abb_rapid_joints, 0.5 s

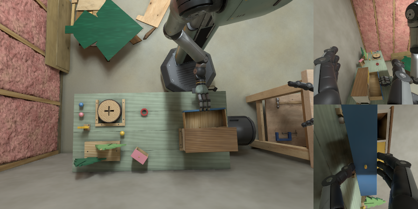R joints -17 6 -45 72 64 25 27, 428 -158 87, 98 -19 2, -2 0 100, 49, tips 0 -34 144, 23 33 146, 0 33 146, -23 33 146. L joints 45 42 -24 105 -65 39 127, 497 54 558, -13 -99 -7, -94 14 -32, 126, tips 0 76 145, 23 -74 147, 0 -74 147, -23 -74 147. Torso joints 936. Base. Camera 441 -456 1190, -10 3 -99, 25 97 0
T_ROB_R: MoveAbsJ [-16.5,6.4,-44.7,72.2,64.1,24.6,27.0], vmax, fine, tool0;
T_ROB_R: g_MoveTo 48.9;
T_ROB_R: Set_thumb [0.0,-33.9,144.0];
T_ROB_R: Set_index [23.0,32.5,146.2];
T_ROB_R: Set_middle [0.0,32.7,146.2];
T_ROB_R: Set_ring [-23.0,32.9,146.4];
T_ROB_L: MoveAbsJ [44.6,42.3,-24.2,104.7,-64.6,39.0,126.7], vmax, fine, tool0;
T_ROB_L: g_MoveTo 126.1;
T_ROB_L: Set_thumb [0.0,75.7,144.9];
T_ROB_L: Set_index [23.0,-74.1,146.5];
T_ROB_L: Set_middle [0.0,-74.1,146.5];
T_ROB_L: Set_ring [-23.0,-74.1,146.5];
Set_torso [936.1];
Set_base [0.0,0.0,0.0];

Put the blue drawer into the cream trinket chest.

T_ROB_R: MoveAbsJ [-15.7,4.7,-44.0,70.9,64.7,24.9,26.6], vmax, fine, tool0;
T_ROB_R: g_MoveTo 33.9;
T_ROB_R: Set_thumb [0.0,-9.1,136.9];
T_ROB_R: Set_index [23.0,19.0,143.2];
T_ROB_R: Set_middle [0.0,18.1,143.0];
T_ROB_R: Set_ring [-23.0,18.4,143.2];
Set_base [0.1,0.0,0.0];
